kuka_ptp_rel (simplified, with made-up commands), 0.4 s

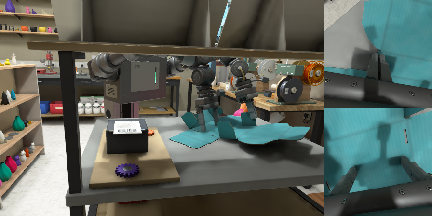R joints 112 3 -116 81 -65 11 -14, 623 -54 17, 26 1 -97, 4 -100 0, 100. L joints 111 -3 -124 53 -62 16 -28, 740 91 61, 41 3 -91, 4 -100 -1, 3. Torso joints 613. Base. Camera 1087 -806 289, -69 69 -23, 70 71 3

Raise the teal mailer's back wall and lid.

R: PTP_REL {A1 -0.14, A2 -0.10, A3 -0.11, A4 -0.38, A5 0.07, A6 0.12, A7 -0.24}
R: GRIP(99.8)
L: PTP_REL {A1 1.96, A2 7.23, A3 5.85, A4 21.95, A5 -0.49, A6 -16.31, A7 11.58}
L: GRIP(0.0)
